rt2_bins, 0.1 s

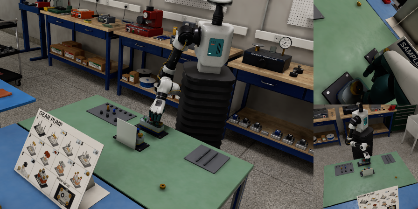R 351 -319 80, 0 0 -100, 95 -30 0, 18, tips 8 22 124, 15 68 125, 6 43 74, -10 40 66, -21 39 60. Base. Camera 1852 -404 905, -90 4 -43, 0 100 9

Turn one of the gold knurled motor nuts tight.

0 125 136 129 128 128 128 213 128 128 128 128 128 128 128 128 128 128 128 128 128 128 128 128 128 128
